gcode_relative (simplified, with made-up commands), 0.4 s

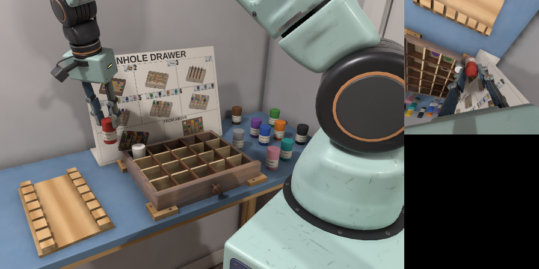R 619 -39 164, 10 -22 -97, 93 38 1, 34. Camera -44 377 489, 57 -69 -44, -76 -65 2

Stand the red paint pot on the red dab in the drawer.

G91 G1 X-44.4 Y-86.4 Z-5.8 A0.1 B0.1 C-2.8 S1.1
